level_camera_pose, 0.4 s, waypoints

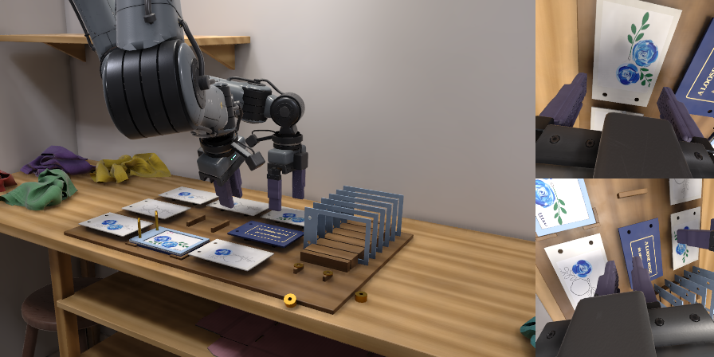R -73 328 1056, 11 89 44, 50 -43 75, 21. L 45 392 1235, 0 100 0, -54 0 -84, 94. Base. Camera 452, 0 27 96, 100 0 0
R482582514511589544550457575021 L511598559500600500446500416094 B500500500

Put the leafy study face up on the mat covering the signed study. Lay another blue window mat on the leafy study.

R506582503532558575536419547021
